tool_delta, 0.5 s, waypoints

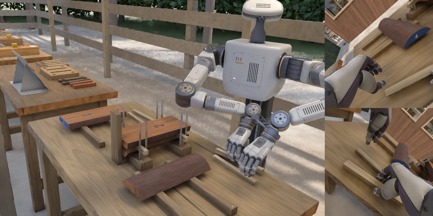R 358 662 1141, -2 99 -10, -68 -9 -73, 15, tips 16 31 124, 21 62 125, 4 62 124, -12 60 122, -28 59 109. L 348 615 982, -8 100 1, 83 6 55, 27, tips 15 -26 124, 21 -68 125, 4 -68 126, -12 -68 121, -28 -71 109. Base. Camera 688, 1 35 94, 100 -3 0

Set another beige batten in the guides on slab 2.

R434575337500499504485t500516495i500491497m500498499r500497500l500500500 L501500500500500500501t501500500i499499500m500500500r500500501l500500500 B500500500
